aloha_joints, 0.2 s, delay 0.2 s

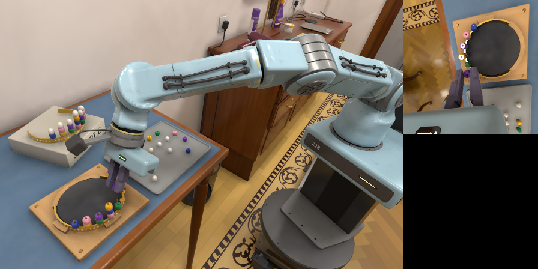R joints 1 69 -36 42 -104 -71 -36, 827 -110 879, 39 17 -91, 39 -92 -1, 13. Torso joints 477. Camera 905 257 1289, -49 -62 -61, -83 55 10
[0.012, 1.212, -0.635, 0.734, -1.817, -1.239, -0.630, 0.18, 0.477]

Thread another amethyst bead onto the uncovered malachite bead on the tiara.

[0.001, 1.235, -0.636, 0.728, -1.814, -1.217, -0.633, 0.10, 0.477]
